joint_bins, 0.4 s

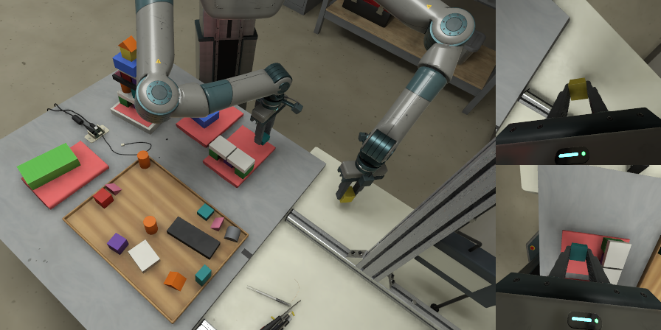R joints 65 11 -100 115 -118 89 68, 388 41 101, 0 -1 -100, 63 -77 1, 38. L joints 86 35 -124 86 -92 53 -130, 632 273 66, 1 0 -100, 5 100 0, 38. Torso joints 816. Base. Camera 1087 -263 1015, -53 21 -82, 21 97 11

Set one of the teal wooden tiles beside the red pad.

120 124 123 115 120 121 123 0 128 128 128 128 128 128 128 0 128 128 128 128
